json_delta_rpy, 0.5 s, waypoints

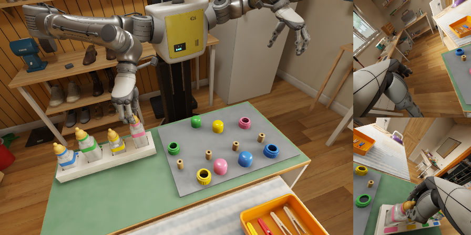R 521 -421 1015, 4 -7 -100, 81 -58 7, 19, tips 16 33 134, 26 69 136, 6 66 135, -12 46 60. L 530 242 1096, 0 0 -100, -96 -29 0, 104, tips 9 10 133, 25 -112 135, 7 -113 135, -11 -113 131. Base. Camera 1024 -445 1413, -70 26 -66, 42 90 -9

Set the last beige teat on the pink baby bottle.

{"right": {"position": {"x": 0.2, "y": -0.4, "z": 0.4}, "grip": 0.20, "thumb": {"thumb_x": 0.0, "thumb_y": -1.2, "thumb_z": 0.1}, "index": {"index_x": 0.0, "index_y": 1.1, "index_z": 0.1}, "middle": {"middle_x": 0.0, "middle_y": 1.1, "middle_z": 0.1}, "ring": {"ring_x": 0.0, "ring_y": 0.0, "ring_z": -0.1}}, "left": {"position": {"x": -0.1, "y": -0.1, "z": 0.0}}, "base": {"forward": 0.0, "left": 0.1, "turn_left": 0.0}}
